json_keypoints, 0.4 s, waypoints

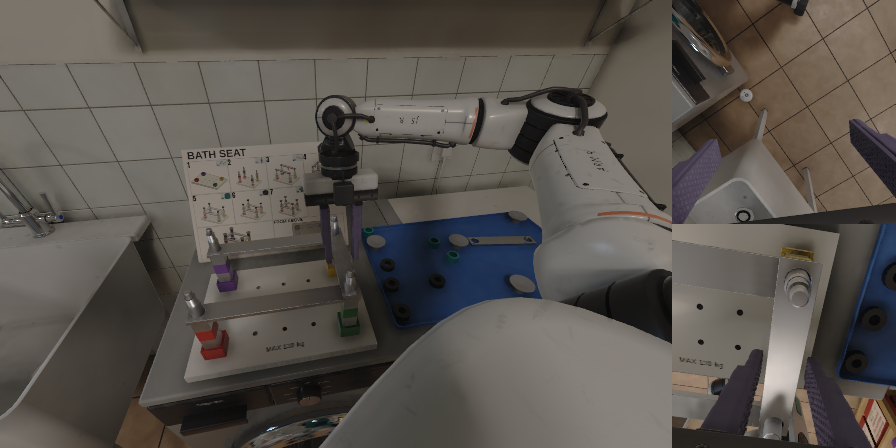R 391 -347 154, -16 12 -98, -58 -81 0, 42. L 400 240 286, 0 0 -100, -48 88 0, 128. Base. Head -46 37. Camera 131 -62 522, 56 -57 -60, -72 -70 0
{"right": {"points": [411.0, -361.2, 271.2, 409.5, -321.6, 153.7, 373.2, -372.3, 153.7]}, "left": {"points": [400.2, 239.8, 405.6, 364.4, 304.4, 285.5, 435.8, 174.7, 285.8]}, "base": [0.0, 0.0, 0.000], "head": [-0.799, 0.648]}

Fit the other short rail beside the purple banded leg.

{"right": {"points": [410.2, -369.7, 332.7, 408.1, -329.9, 215.3, 371.9, -380.7, 215.3]}, "left": {"points": [400.5, 240.1, 405.4, 364.9, 304.7, 285.3, 435.8, 174.8, 285.6]}}
